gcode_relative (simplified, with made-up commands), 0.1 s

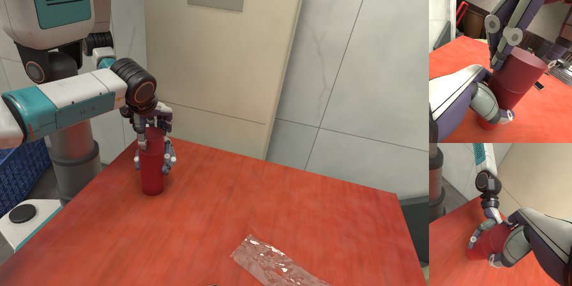R 280 -22 181, 1 -2 -100, -11 99 -2, 63, tips 13 8 123, 21 87 123, 3 85 123, -12 82 119, -28 83 106. L 290 -28 89, 17 -84 -52, -98 -21 1, 58, tips 15 -8 123, 21 -81 123, 4 -81 123, -12 -83 119, -28 -77 107. Camera 598 -579 594, -20 81 -55, 95 30 9

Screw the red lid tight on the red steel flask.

T1 G91 G1 X0.4 Y0.5 Z0.0 A0.3 B-0.1 C-9.3 S48.2
T2 G91 G1 X0.0 Y0.0 Z0.0 A0.0 B0.0 C0.0 S43.5
